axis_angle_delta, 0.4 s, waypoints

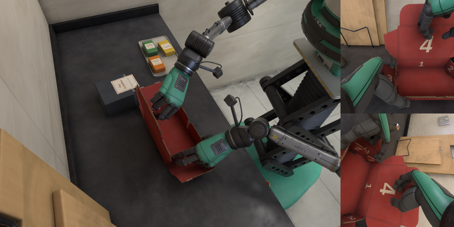R 599 101 155, 64 -11 -76, 18 98 0, 21, tips 15 29 124, 24 65 125, 6 65 125, -10 40 66, -22 39 60. L 510 184 47, 39 -45 -80, -83 -54 -10, 96, tips 16 8 123, 24 -106 124, 6 -106 126, -10 -40 66, -22 -39 60. Base. Camera 632 571 743, -9 -61 -79, -99 15 0

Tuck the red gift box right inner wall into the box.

right position: -2.6 -0.5 0.1; rotation: 0.23 0.93 0.29 0.1; thumb: 0.0 0.0 0.0; middle: 0.0 0.1 0.0; ring: 0.0 0.0 0.0; little: 0.0 0.0 0.0
left position: -0.2 0.1 -1.3; rotation: -0.18 0.98 0.09 3.0; gripper: 8.6; thumb: -0.1 0.1 0.0; index: -0.8 1.5 0.3; middle: 0.0 0.0 0.0; ring: 0.0 0.0 0.0; little: -0.1 0.0 0.0
base: 0.0 0.1 0.0
